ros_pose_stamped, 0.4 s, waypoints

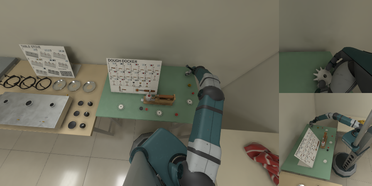R 759 380 18, -2 33 -94, 100 5 0, 18, tips 17 23 107, 17 68 108, 7 44 66. Base. Head 50 62. Camera -17 222 763, 30 36 -88, 76 -65 0
pose: {position: {x: 0.7593, y: 0.3797, z: 0.0179}, orientation: {x: -0.681, y: -0.713, z: -0.114, w: 0.121}}
gripper: {position: 0.0177}
thumb: {thumb_x: 0.0170, thumb_y: 0.0233, thumb_z: 0.1071}
index: {index_x: 0.0170, index_y: 0.0682, index_z: 0.1081}
middle: {middle_x: 0.0066, middle_y: 0.0436, middle_z: 0.0664}
base: {forward: 0.0000, left: 0.0000, turn_left: 0.000}
head: {pan: 0.865, tilt: 1.084}

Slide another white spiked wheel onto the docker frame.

pose: {position: {x: 0.6660, y: 0.3787, z: 0.0622}, orientation: {x: -0.657, y: -0.735, z: -0.112, w: 0.124}}
gripper: {position: 0.0030}
thumb: {thumb_x: 0.0170, thumb_y: 0.0301, thumb_z: 0.1040}
index: {index_x: 0.0181, index_y: 0.0602, index_z: 0.1048}
middle: {middle_x: 0.0066, middle_y: 0.0446, middle_z: 0.0637}
